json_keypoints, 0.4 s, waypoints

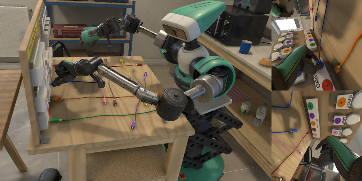R 620 -197 133, 2 -74 -67, 100 4 -1, 18, tips 15 24 124, 15 69 125, 6 44 74, -10 40 66, -21 39 60. L 780 71 65, 82 0 -57, 0 100 0, 1, tips 20 -34 124, 16 -55 125, 7 -45 63, -10 -42 56, -22 -42 51. Base. Camera 715 1016 569, -26 -83 -50, -96 25 9
{"right": {"points": [616.9, -108.4, 213.4, 601.1, -198.1, 133.1, 638.8, -196.7, 132.9], "thumb": [15.0, 23.8, 124.4], "index": [15.2, 69.3, 125.2], "middle": [6.1, 43.8, 74.0], "ring": [-9.8, 40.0, 66.1], "little": [-21.5, 39.0, 59.5]}, "left": {"points": [680.8, 71.1, 133.4, 779.6, 81.3, 65.2, 779.6, 60.4, 65.3], "thumb": [19.8, -34.4, 123.7], "index": [16.2, -55.2, 124.9], "middle": [6.7, -45.4, 62.8], "ring": [-10.4, -42.3, 55.8], "little": [-21.8, -41.5, 50.8]}, "base": [0.0, 0.0, 0.000]}

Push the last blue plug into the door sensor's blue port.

{"right": {"points": [619.7, -107.9, 211.8, 603.7, -197.7, 131.6, 641.2, -196.3, 131.3], "thumb": [15.3, 23.3, 124.5], "index": [15.0, 69.6, 125.2], "middle": [6.0, 43.7, 74.0], "ring": [-9.8, 40.0, 66.2], "little": [-21.1, 38.9, 58.8]}, "left": {"points": [687.5, 74.8, 128.0, 786.3, 85.2, 59.9, 786.4, 65.2, 59.9], "thumb": [20.3, -66.1, 108.1], "index": [23.0, -24.6, 107.3], "middle": [6.6, -45.0, 62.9], "ring": [-10.4, -43.3, 55.8], "little": [-21.3, -41.5, 50.7]}, "base": [0.2, 0.0, 0.000]}
